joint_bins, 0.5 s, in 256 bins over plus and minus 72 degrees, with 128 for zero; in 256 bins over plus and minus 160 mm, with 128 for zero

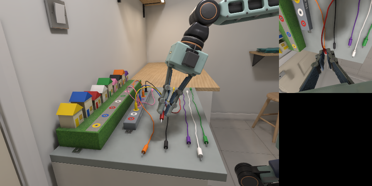R joints -25 14 -11 82 17 59 84, 587 213 108, 37 30 -88, -88 -19 -43, 10. Torso joints 43. Base. Camera 559 659 303, 21 -93 -31, -98 -21 -5

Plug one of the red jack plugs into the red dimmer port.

121 122 126 138 93 100 110 0 128 128 128 128
